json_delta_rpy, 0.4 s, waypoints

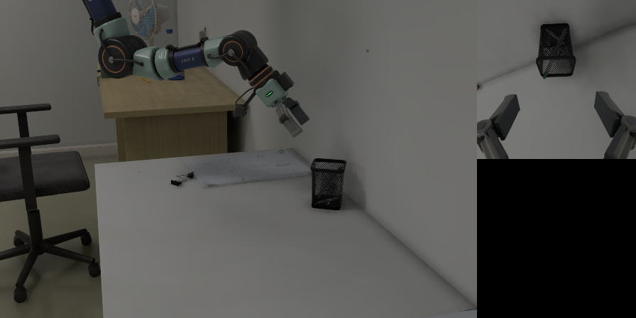R 338 486 182, 32 56 -76, -87 49 0, 96. Base. Camera 1545 22 536, -92 24 -32, 25 97 -1

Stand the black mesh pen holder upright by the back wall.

{"done": true}
